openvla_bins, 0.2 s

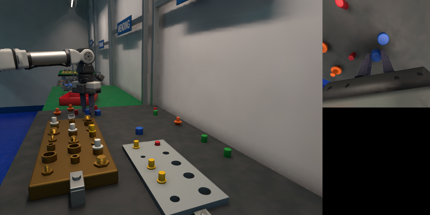R -316 9 907, -2 97 23, 96 8 -27, 25. Base. Camera 256, 3 -97 -23

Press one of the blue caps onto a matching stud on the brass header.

129 114 108 128 145 132 0 128 128 128
